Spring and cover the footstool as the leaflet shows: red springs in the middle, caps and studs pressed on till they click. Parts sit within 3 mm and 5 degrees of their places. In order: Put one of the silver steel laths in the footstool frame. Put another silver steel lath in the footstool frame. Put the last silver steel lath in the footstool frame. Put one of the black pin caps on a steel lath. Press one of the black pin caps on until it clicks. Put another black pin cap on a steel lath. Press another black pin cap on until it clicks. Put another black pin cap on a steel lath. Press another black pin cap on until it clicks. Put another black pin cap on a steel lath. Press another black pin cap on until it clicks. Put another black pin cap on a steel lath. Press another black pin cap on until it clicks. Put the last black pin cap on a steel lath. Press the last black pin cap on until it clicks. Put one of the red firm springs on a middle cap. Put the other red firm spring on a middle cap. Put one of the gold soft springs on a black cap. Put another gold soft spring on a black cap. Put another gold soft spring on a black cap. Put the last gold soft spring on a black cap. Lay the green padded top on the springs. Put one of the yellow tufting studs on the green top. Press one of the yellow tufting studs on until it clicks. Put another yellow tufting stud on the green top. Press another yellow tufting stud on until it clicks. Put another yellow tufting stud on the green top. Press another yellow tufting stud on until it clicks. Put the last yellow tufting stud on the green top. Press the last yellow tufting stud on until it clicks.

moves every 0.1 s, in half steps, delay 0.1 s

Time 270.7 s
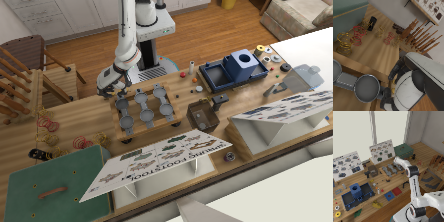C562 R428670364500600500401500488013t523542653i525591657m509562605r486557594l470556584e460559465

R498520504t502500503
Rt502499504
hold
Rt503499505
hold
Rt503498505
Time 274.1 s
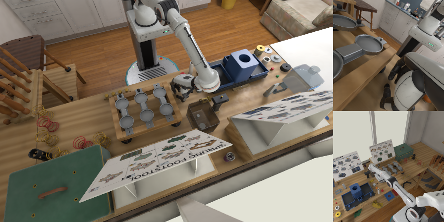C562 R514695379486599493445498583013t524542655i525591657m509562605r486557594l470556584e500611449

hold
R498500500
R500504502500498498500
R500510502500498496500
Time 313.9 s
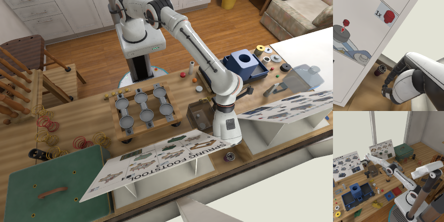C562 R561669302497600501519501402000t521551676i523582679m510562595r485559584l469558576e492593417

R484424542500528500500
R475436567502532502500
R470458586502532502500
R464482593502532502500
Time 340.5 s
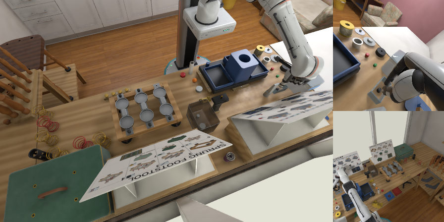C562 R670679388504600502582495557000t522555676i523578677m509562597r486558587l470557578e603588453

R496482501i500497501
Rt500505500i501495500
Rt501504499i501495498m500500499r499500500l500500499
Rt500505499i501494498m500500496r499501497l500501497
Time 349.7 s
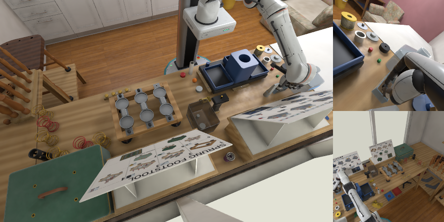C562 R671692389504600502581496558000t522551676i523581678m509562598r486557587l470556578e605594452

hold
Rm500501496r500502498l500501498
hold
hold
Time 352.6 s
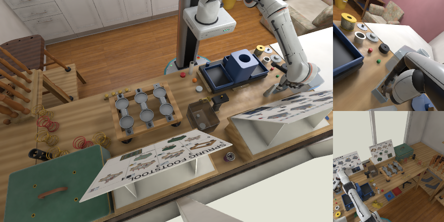C562 R671690389504600502581496559000t522553676i523578677m509563591r486560582l469558574e605593452

hold
Ri500498500
hold
Rt500502500
R498502502i500498500
R498504502i500498499
R498506502t500503499i500497499
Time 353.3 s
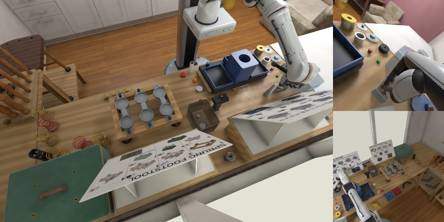C562 R671690389504600503581495559000t522556676i523576677m509563591r486560582l469558574e604593452

R498508502
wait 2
R497506504
R495506505
hold
R495508507
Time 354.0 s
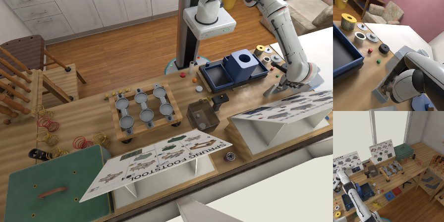C562 R670690389504600502581495558000t521556675i523576677m509563591r486560582l469558574e604593452

hold
R495506507
hold
hold
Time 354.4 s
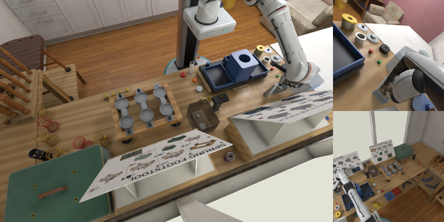C562 R670690389504600502581495558000t521556675i523576677m509563591r486560582l469558574e604592452

R498506502
R500506500
R500506498
R501504496
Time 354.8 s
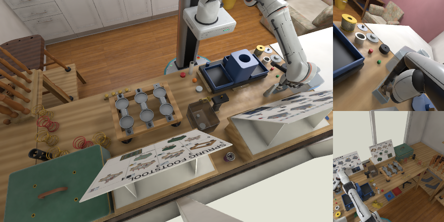C562 R670690389504600503581495558000t522556675i523576677m509563591r486560582l469558574e604592452

R500498498
R500494502
R501492504
R505494505
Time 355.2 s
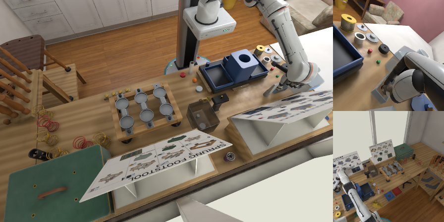C562 R671690389504600503581495559000t522556675i524575677m509563591r486560582l469558574e604593452

R503500505
R499504504t500500502i500500502m500499514r500497512l501497510
R498504502
Rt500502501i500497501r500498509
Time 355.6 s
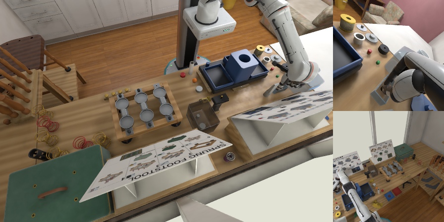C562 R672690389504600503581496559000t521557676i523576679m509562600r486558589l470556580e605592452

Rt500501500
R498498502t500506498i501491497m500500498r500500498l500501498
Rt500505499i501494498m500500495r500500496l500501497
Rr500500496l500501497
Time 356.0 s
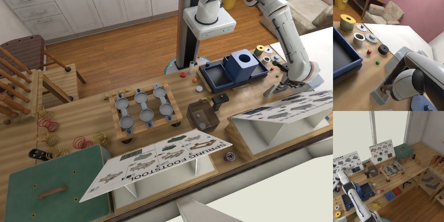C562 R672689389504600503581496559000t521556677i524573678m509562604r486557592l470556583e605592453

Rt500503499i500501500m500500499r500500499l501500499
Ri500502500m500500502r500500501l501500501
Rm500500503r500500503l501499503
Rm500500503
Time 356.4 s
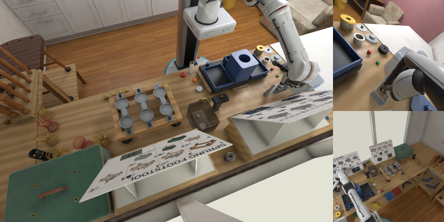C562 R672689389504600503581496559000t521556677i524572678m509562602r486557591l470556582e605592453

hold
Rt500503499
Ri500502500
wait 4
Rt500502499i500503501
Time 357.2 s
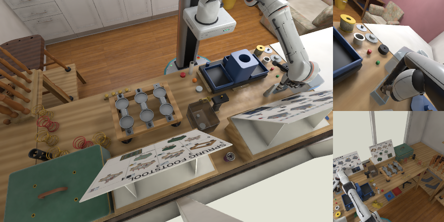C562 R672689389504600503581496559000t521555677i524572678m509562604r486557593l470555584e605592453

hold
Rt500503499i501501500m500500499r500500499l500501500
Rt500505498i501497498m500500497r500501497l500501497
R500496502t500507498i500496498m500500495r500500496l501500496
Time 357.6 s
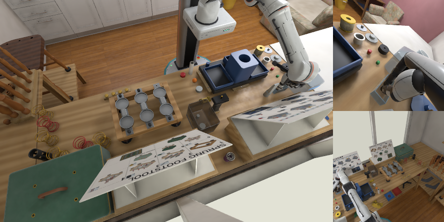C562 R671689389504600503581496559000t521556676i524574679m509562604r486557593l470555584e605592452

R500490502t500506499i500499500r500500497l501500497
R496490499t500504499i499502500m500500499l500500499
R493494497t500498500i498508501m500499503r500500502l500500502
Rt500493500i498512501m500500506r500500503
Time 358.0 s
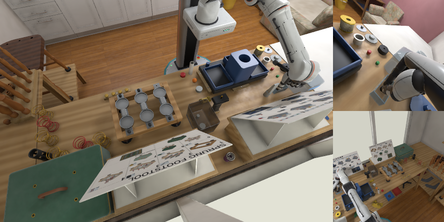C562 R671688389504600502581496559000t521556677i524573678m509562600r486557589l470556580e605592453

Rt501493500i498516502m500500505r500500503l500500503
R498496502i499510500r500500503l500500503
Rt500498500i500501499
hold
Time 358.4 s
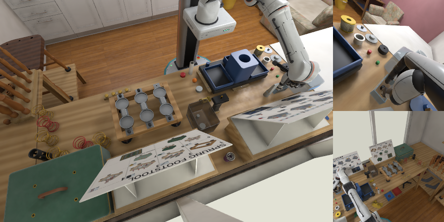C562 R671688389504600503581495559005t522548677i522587680m509562606r486557593l470556584e604592452

Ri500499499
hold
R498504502t500501500
R498508502
R498510502
R498508502t500501500i500499500
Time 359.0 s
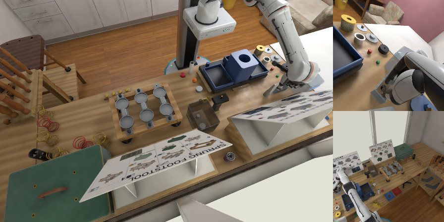C562 R671689389504600503581496559003t521549677i523584678m509562606r486557594l470556585e604593452

R498506502t500505500i500496500
R498504502i500496500
R498502500t500505500i500495500
R498504500t500502499i500497499m500500499r500500499l501500499
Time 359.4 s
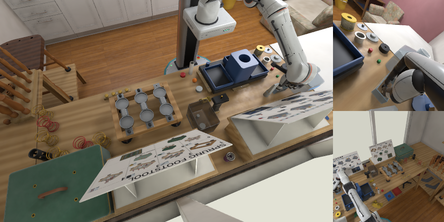C562 R671691389504600503581495559000t521552677i522582679m509562606r486557594l470556585e605593452

R498506500t500504498i501495498m500500496r500500496l501500496
R496510501m500499495
R496512501m500500495r500500496l501500496
R496512499m500500495r500500496l500501496
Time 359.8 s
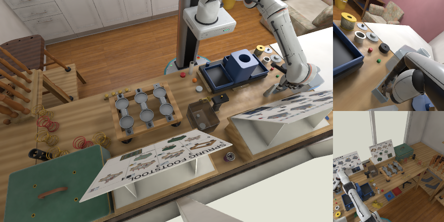C562 R671691389504600503581495559000t521552676i523582678m509562602r486557590l470556581e605594452

R496514499
R496518501m500500496r500501497l500501498
hold
Rm500500497r499502498l500501498
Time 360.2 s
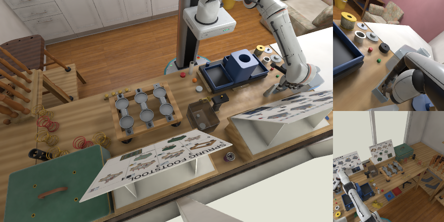C562 R671692388504600503581495558000t522552676i523582678m509562596r486557586l470557577e605595452

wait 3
Rt500505499i501493498l501500500
Rm500500501r500500501l501499501
Rm500500502r500500502l501499502
Rm500500503
Rl501500502
hold
hold
Rm500500501r500500501
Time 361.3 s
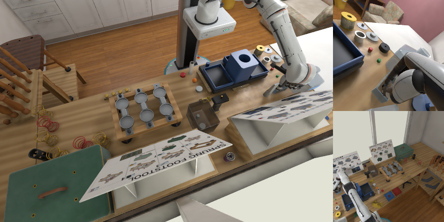C562 R671692388504600502581495558000t522552676i523583678m509562597r486559586l470557578e605594452

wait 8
R495516503500496502500
R495518503500494502500
hold
R495518503502496500500
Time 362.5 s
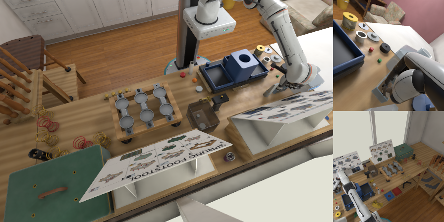C562 R671692388504600502580496560000t522552676i523583678m509562598r486559587l470557579e605595451

hold
hold
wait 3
R498514502
R498510502500500500500
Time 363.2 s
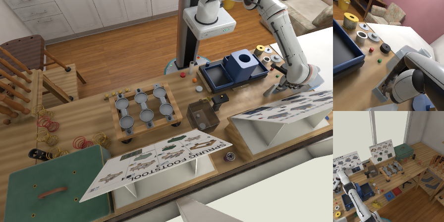C562 R671691388504600503579495561000t522553676i523583678m509562598r486559587l470557579e605596451

R498506502
R498504502
R498502502
hold
R498504502
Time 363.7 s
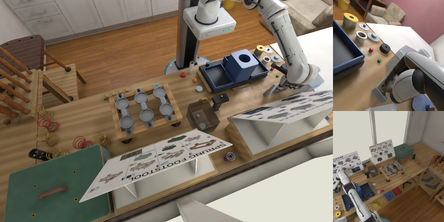C562 R671691388504600503579495561000t522553676i523582678m509562598r486559587l470557579e605595451

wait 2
R498492502
R498480500
R500482500t500505498
R500490502t500503499i500498499
Rt500503499i500497499m500500498r500500498l500500499
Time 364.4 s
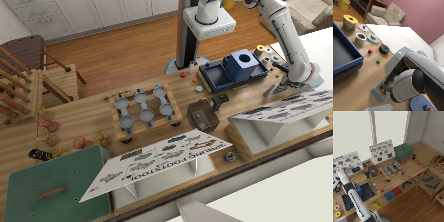C562 R671689388504600503579495561000t522556675i524576677m509562598r486559587l470557579e605594452

R498498502t499496502i499503502m499500507r500498506l500498506
Rt500500502i500501502
Rt500501501i500499501
Rt500499500i500499500m500500502
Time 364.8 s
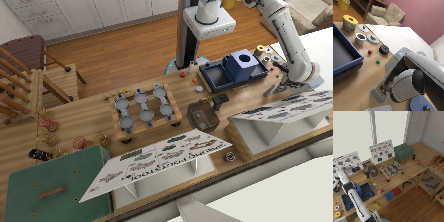C562 R671689388504600503579495561000t521555677i523578678m509562604r486557592l470555584e605594452

R501496506497502504500i500502500
R502496511495506507500
R502496511495504505500
hold
